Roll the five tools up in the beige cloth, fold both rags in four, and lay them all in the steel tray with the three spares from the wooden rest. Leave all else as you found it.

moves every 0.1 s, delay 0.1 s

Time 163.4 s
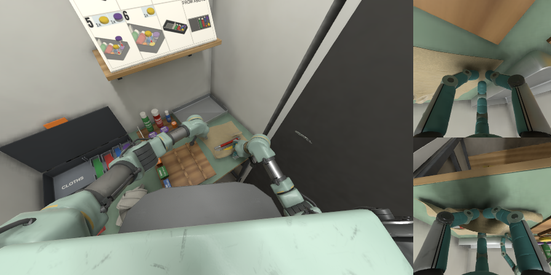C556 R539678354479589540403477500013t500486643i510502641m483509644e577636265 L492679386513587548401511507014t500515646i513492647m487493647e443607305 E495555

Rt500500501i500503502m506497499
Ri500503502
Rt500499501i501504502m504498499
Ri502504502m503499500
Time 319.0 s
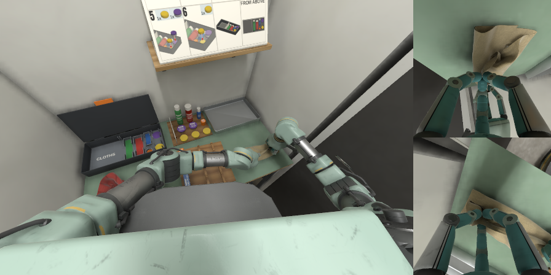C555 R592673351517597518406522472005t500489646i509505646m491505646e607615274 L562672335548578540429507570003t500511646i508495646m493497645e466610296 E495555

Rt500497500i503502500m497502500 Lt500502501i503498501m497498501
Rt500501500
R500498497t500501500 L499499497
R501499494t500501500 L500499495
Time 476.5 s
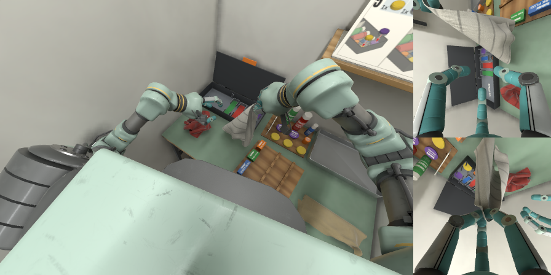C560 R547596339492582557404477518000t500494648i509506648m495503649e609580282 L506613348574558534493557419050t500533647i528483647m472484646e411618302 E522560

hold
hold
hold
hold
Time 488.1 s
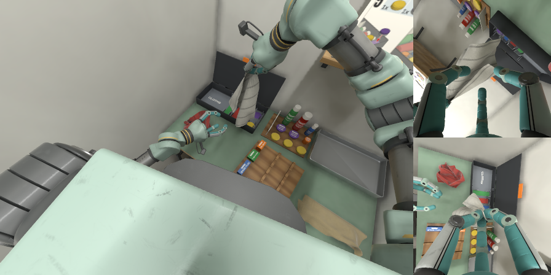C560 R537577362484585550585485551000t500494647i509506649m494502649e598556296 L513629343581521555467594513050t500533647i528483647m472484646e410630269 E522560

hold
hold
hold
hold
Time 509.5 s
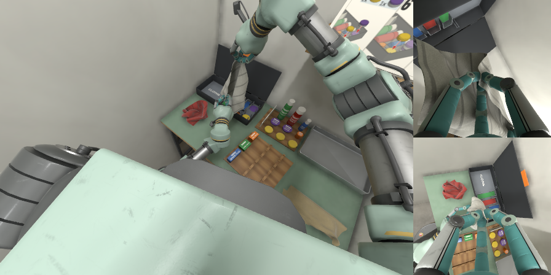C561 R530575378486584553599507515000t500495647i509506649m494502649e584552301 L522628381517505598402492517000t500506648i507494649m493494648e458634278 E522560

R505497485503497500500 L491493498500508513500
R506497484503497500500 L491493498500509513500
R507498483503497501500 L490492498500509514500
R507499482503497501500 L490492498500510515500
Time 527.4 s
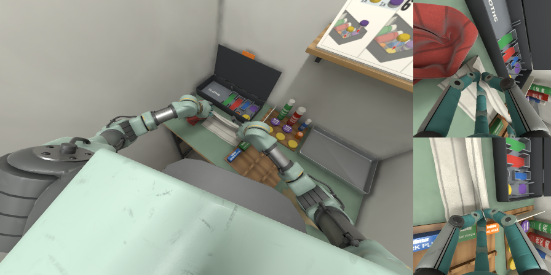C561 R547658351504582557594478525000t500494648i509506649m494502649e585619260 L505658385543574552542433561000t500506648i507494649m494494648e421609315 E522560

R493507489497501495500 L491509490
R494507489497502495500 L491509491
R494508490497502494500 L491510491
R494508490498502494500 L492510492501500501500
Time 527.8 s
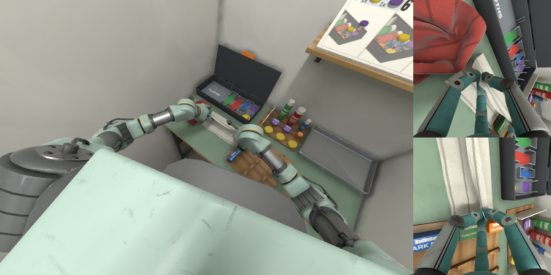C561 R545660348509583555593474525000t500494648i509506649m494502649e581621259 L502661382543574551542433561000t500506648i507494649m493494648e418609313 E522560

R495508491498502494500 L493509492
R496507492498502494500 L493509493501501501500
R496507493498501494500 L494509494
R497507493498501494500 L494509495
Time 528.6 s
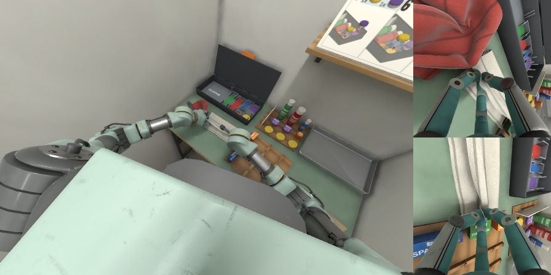C561 R541665344520584550590464524000t500494647i509505649m494502649e573623260 L499667378543574551544433560000t500506648i507494649m494494648e416611310 E522560

hold
hold
hold
hold
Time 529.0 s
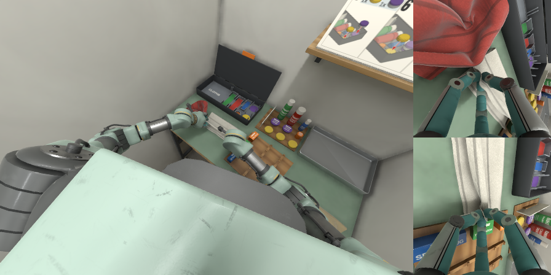C561 R540667343524584549589461523000t500494647i509505649m494502649e571624260 L499670377544574551544433560000t500506648i507494649m494494648e415611309 E522560

hold
R500499496 L497500499
R498499494 L496501497
R496499492e499501499 L495502496e499504495
R496499491 L495502496e499504495
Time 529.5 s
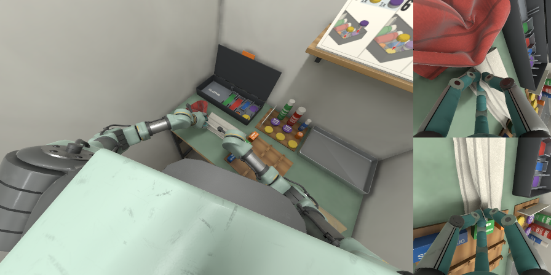C561 R540667342524584549589461523000t500494647i509505649m494502649e570624260 L498670377544574551544433560000t500506648i507494649m494494648e415611309 E522560

R496498491 L495502496e499503496
R497498491 L495502496
R498498493 L496501497
L497500498
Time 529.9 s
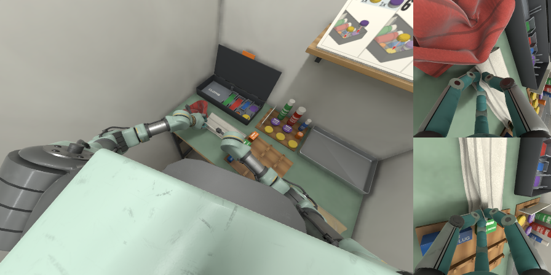C561 R538666340524584549589461523000t500494647i509505649m494502649e570625259 L497671375544574551544433560000t500506648i507494649m494494648e414612307 E522560

hold
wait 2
R500499496 L497499498
R498499495 L496499496
R497499493 L495500495
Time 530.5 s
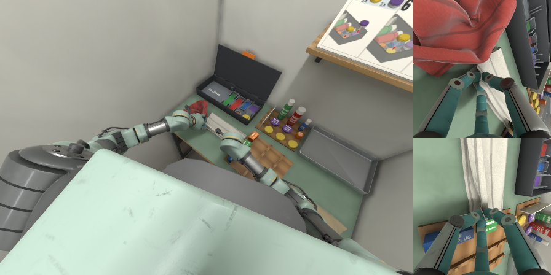C561 R538666340524584549589461523000t500494647i509505649m494502649e569625258 L497671375544574551544433560000t500506648i507494649m494494648e413612306 E522560

R497499493t500529479i463478467m537480466 L494500495i464523466m532521469
R498499494t500520486i472483477m528485476 L495500496t500478485i473518476m524516478
Rt500502495i490494491m508497491 Lt500497494i492507491m506506492
Rt500489499i505503498m492506498 Lt500510498i507498497m493498498
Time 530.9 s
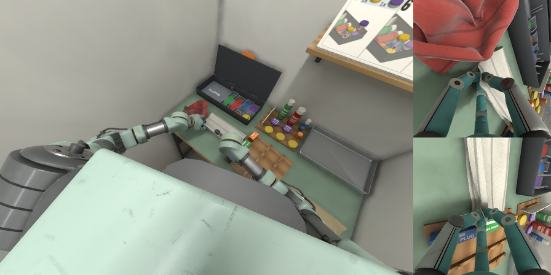C561 R536666338524584549589461523000t500494647i509505649m494502649e568626257 L495672374544574551544433560000t500506648i507494649m493494648e412612306 E522560

Rt500488499i507504498m490508498 Lt500512499i509497499m491497500
Rt500487501i507505500m489509500 Lt500512500i511495500m490496501
Rt500494501m493505501 Lt500506500i507497501m494497501
Rt500499501i502501501m498501501 Lt500501501i502499501
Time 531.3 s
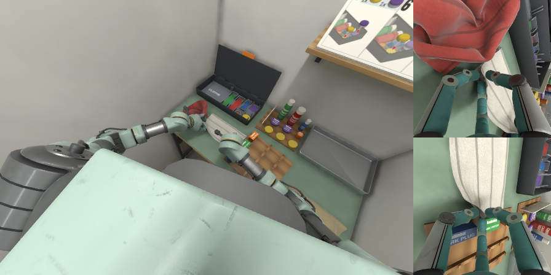C561 R537666338525584548589460523017t500483646i514508646m486508646e568626257 L495672374544574551544433560017t500518646i514492646m486492646e412612305 E522560

Rt500499500i502501500m499500500 L501498497t500500501i501499501m498499501
R497497497 L499497495m499499500
R495495495t500499500 L497496493
R492494494 L495496491
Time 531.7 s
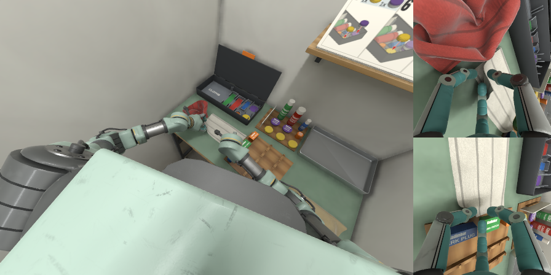C561 R536666338525584548589460523023t500480646i517510646m483510646e568626257 L495672373544574551544433560023t500520647i517491647m483490647e412612305 E522560

R492494493 L494496490
R492494493 L493496490
R492494493t500496500i504502500m496503500 L494494490t500504500i504498500m497498501
R493489496t500492500i507504500m493504500 L495488492t500505500i505497500m496498501
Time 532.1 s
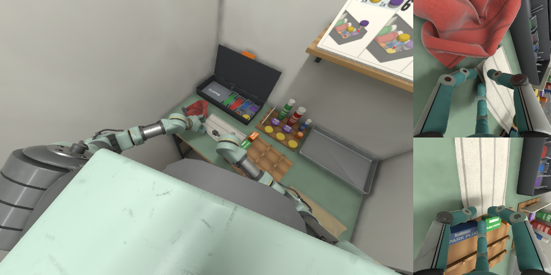C561 R534665336525584548589461523024t500480647i518510646m483510646e565627256 L493671371544574551544433560024t500520647i517490647m483490646e409611304 E522560

R493484499t500493500e491498506 L497482492
R493479502e490497508 L498477493m497499500
R493478503e489497509 L498475494
R493477503e487497508 L498474495
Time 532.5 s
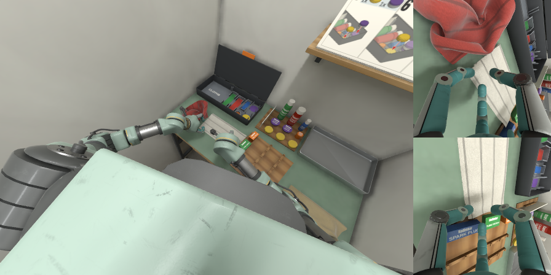C561 R531661336525584548589460523038t500472647i524514646m477513646e563627256 L491666369544574551544433560033t500524647i521488647m479488647e406610303 E522560

R494477502e487498508 L498474495
R494477502 L498474494
R494479502 L498476494
R496484502 L499482496
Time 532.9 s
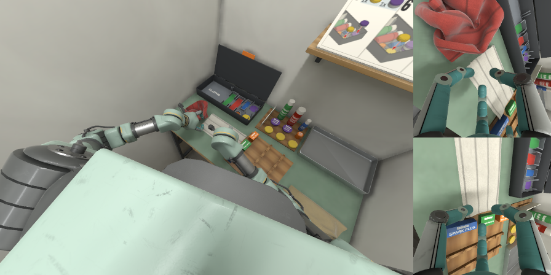C561 R529654337525584548589461523039t500472647i525514646m476514646e559627258 L490658367544574551544433560034t500525647i522487647m478488647e403607304 E522560

R498491500 L500489497
hold
hold
hold
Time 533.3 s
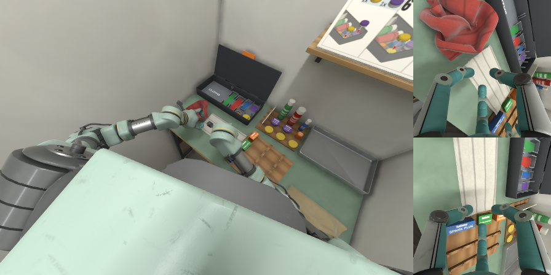C561 R528650338525584548589461523039t500472647i525514646m476514646e556626259 L490654366544574551544433560034t500525647i522487647m478488647e402605305 E522560

R499506500500500499500t500505500i497498500m503498500 L503503499t500503500i502499500m498498500
R497513502500501499500i496498500 L505508499501501501500
R496518503t500505500i496498500m504498500 L507513500501502501500
R496520504500502499500t500505500i496498500m504498500e503496507 L507514500501503501500
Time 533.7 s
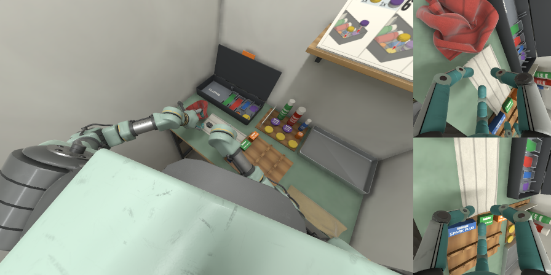C561 R527653338526584548589460523033t500476647i522513646m479512646e556626260 L491656367544574551545433559038t500527647i523487647m477486647e402605305 E522560

R496521504t500505500i496498500 L507514500501503501500
R496521504t500505500i496498500m504498500 L508514499501503501500
R496521503499501499500t500505500i496498500m504498500 L507514499
R495521503t500505500i496498500m504498500 L507514500501502501500
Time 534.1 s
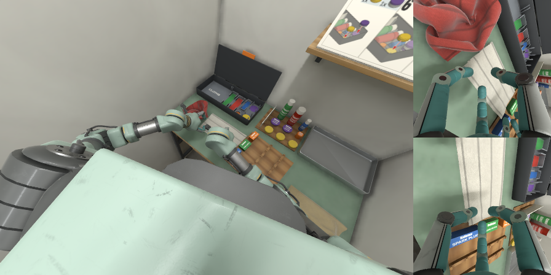C561 R526660340527584547589459521023t500482647i518510647m482510646e556625261 L493661367544574550548433557039t500527647i524486647m476486647e405607305 E522560

R495521504499502499500t500505500i496498500m504498500 L507514500501503501500
R495520503t500505500i496497500m504498500 L507514500
R497518502t500505500i496497500m504498500 L505513499501502501500
R498515500t500505500i496497500m504497500e502496505 L503512499e508507496
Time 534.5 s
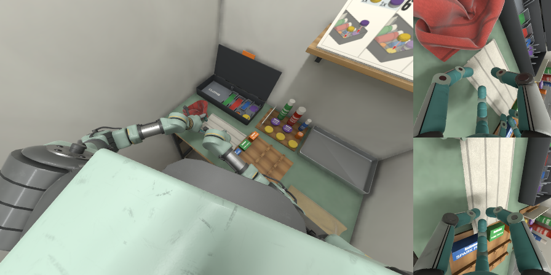C561 R524667341529584546589458520012t500488647i514508647m487508646e554624263 L495666367545574550550433555039t500527647i524486647m476486647e408609305 E522560

R500513499t500505500i495498500m504497500 L502512498
R501512499t500505500i495498500m504497500 L501512498
R501512499t500504500i495497500m504498500 L500512499
R500511499i495497500m504498500 L500511499
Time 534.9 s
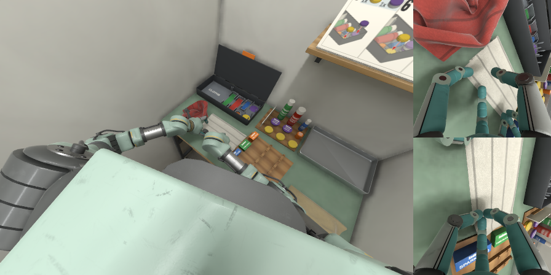C561 R524672342529584546589458520002t500494647i509506647m491505647e555624263 L496671367545574550550433555039t500527647i524486647m476486647e410612303 E522560

R500507499i495497499m505497499 L500508499
R501503499t500504498i496497498m503498498 L501503499
R503501500t500510495i489493493m510494494 L502500500
R505501503t500519489i478486483m522487484 L504500502i501499500
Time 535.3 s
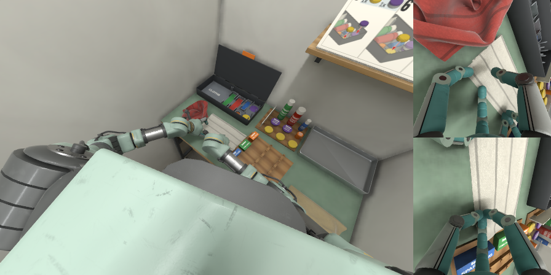C561 R524675342529584546589458520000t500495647i507505648m493505647e555624264 L496673367545574550550433554039t500527647i524487647m477487647e411613303 E522560

R506500505t500527481i468481471m531481472 L506500504m499499500
R507500505t500527480i468480469m532480470 L506499505
R507499505 L506499505i501498500
R506499505m531481471 L506499505
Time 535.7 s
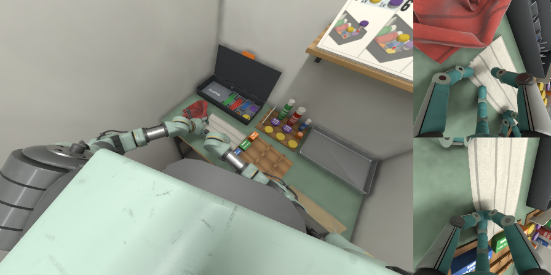C561 R525675344529584546589458520000t500497646i505505647m495505646e556623265 L497673369545574550550433555038t500527647i524487646m477487646e412613304 E522560

R506499505 L506499505i501498500m498498501
R506499505 L506499505
hold
Li501498501
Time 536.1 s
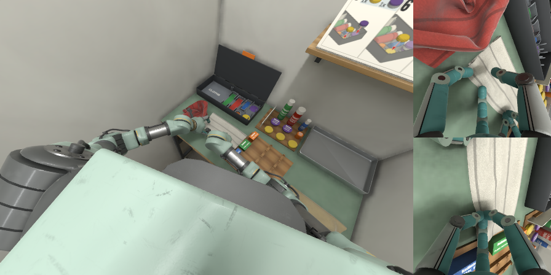C561 R527675346529584546589458520000t500497646i505505647m495505646e557622266 L499673371545574550550433555039t500527647i524486646m476487646e414613306 E522560

hold
Li501498501
hold
Lm499498501
R501496499 L500497499t500503500i503497501m497496501
R501491499 L500492499i504497501m496496501
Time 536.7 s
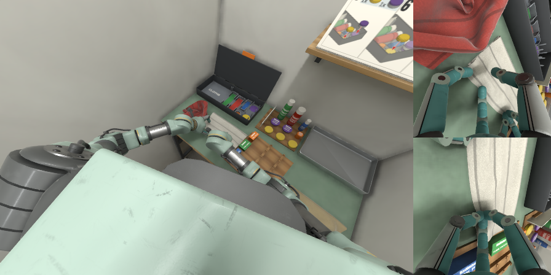C561 R527675346529584546589458520000t500497646i505505647m495505646e557622266 L499673371545574550550433555040t500528647i524486647m476486647e414613306 E522560

R501486499e502498503 L500487499m496496500
R500483499 L501483498i502499500m497498500
R502482497500497499500t500523484i472481474m527482475 L502484499499497500500t500502499m499500499
R505483494500491496500t500509492i486489487m514490488 L503488500497493500500t500502500m500501500
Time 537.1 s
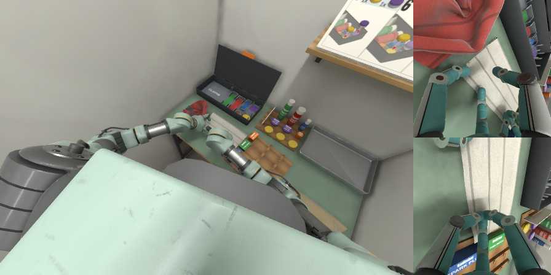C561 R527671346529584546589458520000t500497646i505505647m495505646e557622266 L499670371545574550550433555048t500530647i527483647m472483647e413612306 E522560

R509484491500486494500t500492499i503500498m497500498 L504492501494488500500
R511484490499482493500t500486500i510504500m490504500 L505494501493486499500m500501500
R512484490499481492500t500488501m491505501e529497499 L506495501493485499500
R511484490499481492500e530495500 L506496501493484500500
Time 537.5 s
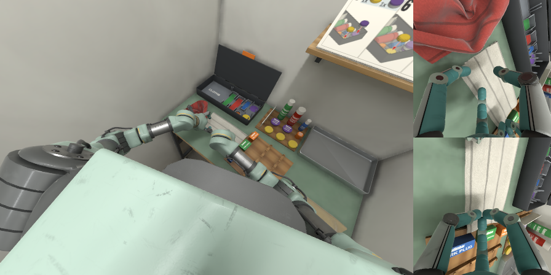C561 R530666344527582550582453534008t500487646i510506645m490506645e563623264 L500668372539577550542436565049t500532647i527483647m472484647e416613307 E522560

R511485490499481492500 L506496501492484500500
R511484490499481492500 L505496501492484500500
R512484490499481492500 L504496501493484500500e523508500
R512484490499481492500 L505496501493485500500e524508500
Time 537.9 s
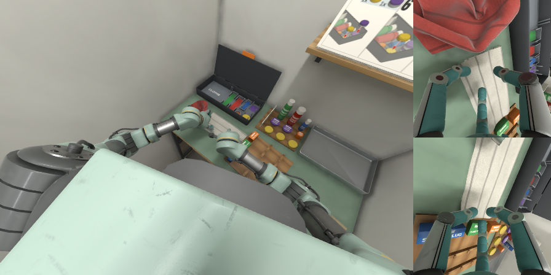C561 R534661340522581555566446553019t500482647i515509647m485509646e574621263 L502667372529582549527443578049t500532647i527483647m472484647e424616307 E522560

R512484490499480492500 L505496501493485500500
R511485490499480492500 L505496501492485500500
R511485490499481492500 L505496501492484500500
R512485490499481492500e531484502 L505496502493484500500
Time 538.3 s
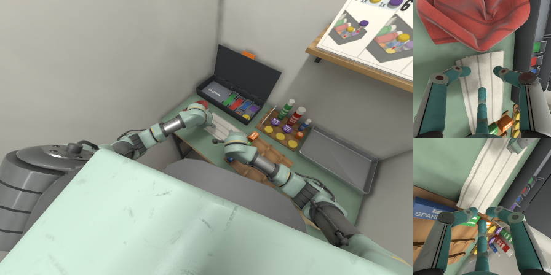C561 R537657338518579558549442565019t500482647i515509647m485509646e582618263 L502666373522585547515450585049t500532647i527483647m472484647e429618307 E522560

R512486490500481492500t500491500i508504500m492504500 L505496502493484500500
R512488490501481490500t500485500i513508500m487508500 L505496502493485500500
R511490490502481489500 L505496501492485500500
R511492491503481488500i508505500 L505496501493485500500
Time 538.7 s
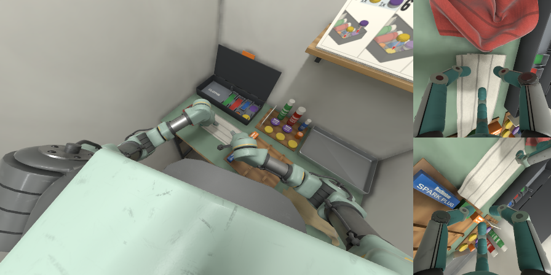C561 R540653335513578562528438573038t500472647i523513647m477513646e591614263 L504666374515589543499457590049t500532647i527483647m472484647e436620308 E522560

R511492491503480488500 L505496501493484500500
R511492491504480488500e527481499 L505496502493484500500
R511492491504481488500e527480499 L505496502492484500500
R511492491504481488500 L505496502492485500500
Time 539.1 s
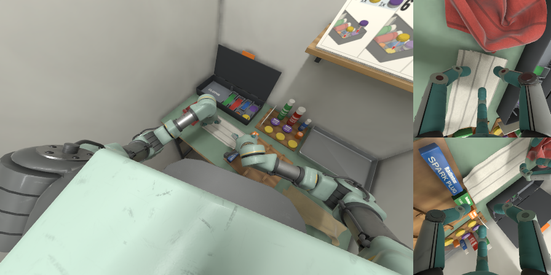C561 R544650333508573568499432573049t500467647i528517647m472517646e602607262 L505665375507593536481466592049t500532647i527483647m472484647e446620310 E522560

R511492491503481488500 L504496502493485500500
R511492491503481488500 L504496501493485499500
R511492491503480488500 L504496502493484499500
R511492491504480488500 L504496501492484500500
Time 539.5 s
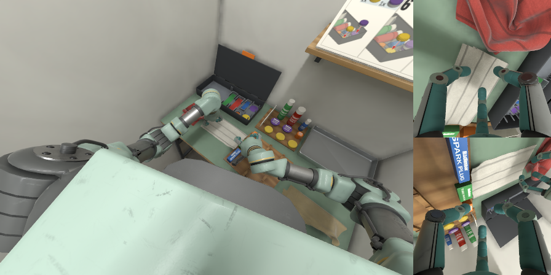C561 R547648330504570571478431569049t500467647i528517647m472517646e608602261 L506664375502595530467473590049t500532647i527483647m472484647e452619311 E522560

R511493491504480488500 L505496502492484500500
R511493491504481488500e523475496 L504496502493485500500
R511493491503481488500 L504496502493485500500
R510492491503481488500 L504496502493485500500
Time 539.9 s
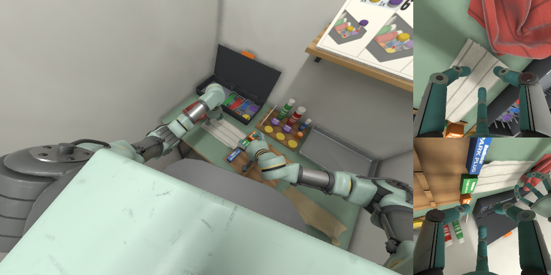C561 R551646328497567574454433558049t500467647i528517647m472517646e615596258 L508664376498598521451481585049t500532647i527483647m472484647e459617313 E522560

R510492491503481488500 L504496502492484500500
R511492491504481488500 L504496502492484499500
R511492491504480488500 L503496502493484499500
R511492491503480488500 L503496502493485500500
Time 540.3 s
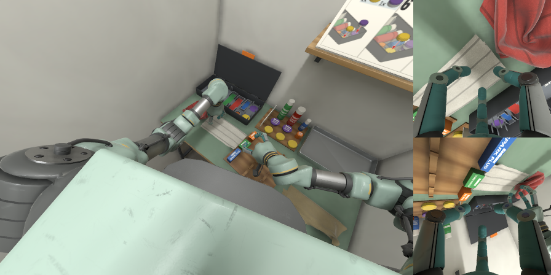C561 R554643325489565575434439543049t500467647i528517647m472517646e622588256 L509663377496599512436488576049t500532647i527483647m472484647e466614316 E522560

R509493493503484490500 L502497501494488500500
R505495495502490494500 L502497500496492500500
hold
L499498499
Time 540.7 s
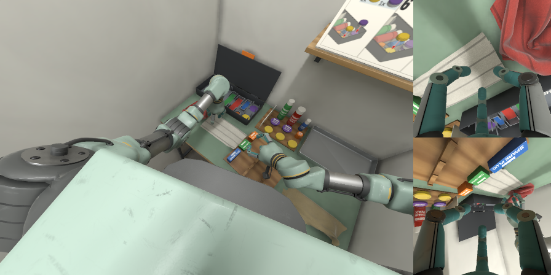C561 R557642323483564575421445529049t500467647i528517647m472517646e627581253 L510662377494600505427493568049t500532647i527483647m472484647e471610318 E522560

hold
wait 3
R498498500 L497498499
hold
hold
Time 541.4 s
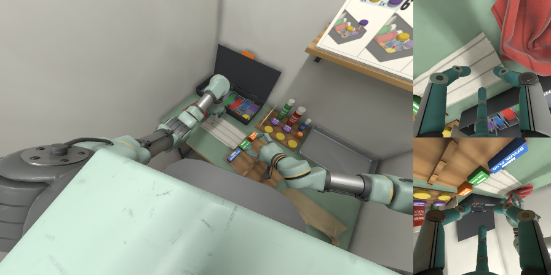C561 R557642323483564575421445529049t500467647i528517647m472517646e627580253 L510662377494600505426493567049t500532647i527483647m472484647e471610318 E522560

R498499500
hold
hold
hold
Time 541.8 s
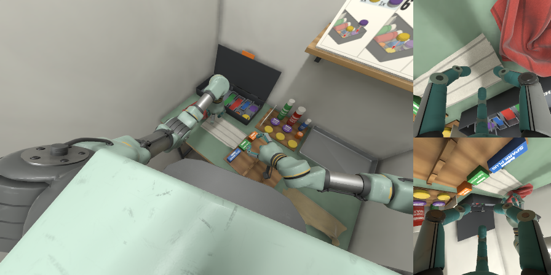C561 R556642324483564575421445529049t500467647i528517647m472517646e627581254 L509662377494600505426493567049t500532647i527483647m472484647e470610318 E522560

L499505501
L498511502501500501500
L497515503
L497516503502500501500
L498517503502500501500
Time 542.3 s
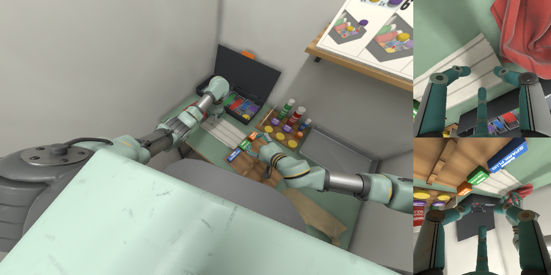C561 R556642324483564575421445529049t500467647i528517647m472517646e627581254 L509666379493600505426492567049t500532647i527483647m472484647e470610319 E522560

L497517503502500501500
L494514505
L490510508
L488506510
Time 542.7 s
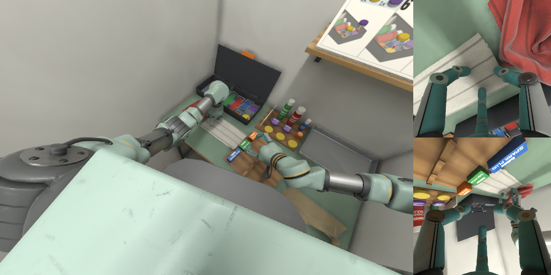C561 R556642324483564575421445529049t500467647i528517647m472517646e627581254 L508672380492599507427490567049t500532647i527483647m472484647e470609320 E522560

L488502510
L487499510
L487498509
L487498509
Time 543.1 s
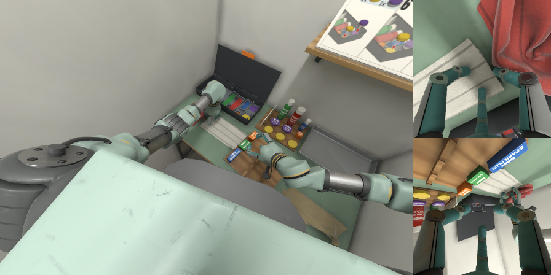C561 R556642324483564575421445529049t500467647i528517647m472517646e627581254 L505673383492599507427490567049t500532647i527483647m472484647e469608321 E522560

L488499509
L488498509
L489498508
L494498503
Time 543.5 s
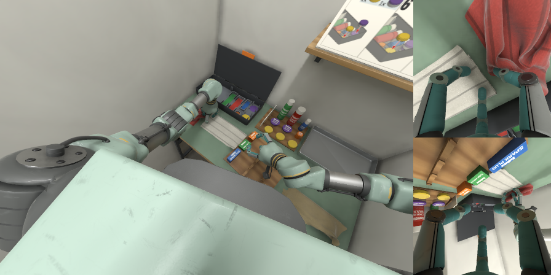C561 R556642324483564575421445529049t500467647i528517647m472517646e627581254 L501673387492599507427490567049t500532647i527483647m472484647e467606323 E522560

L500499498
L502499495
hold
hold
